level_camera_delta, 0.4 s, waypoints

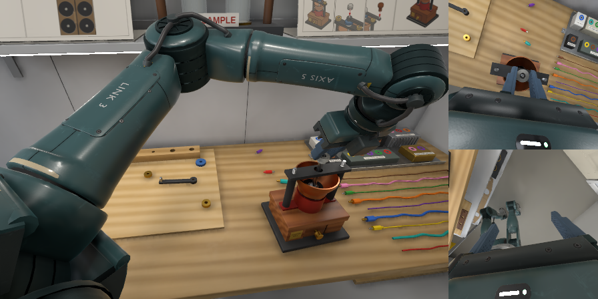R 394 177 -43, 0 100 0, 82 0 -57, 110. L 210 265 363, -10 88 46, 98 0 22, 25. Base. Head 35 35. Camera 1257, 0 58 82, 100 0 0

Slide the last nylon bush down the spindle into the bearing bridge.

L500510500500500500475 B500500500 E500500
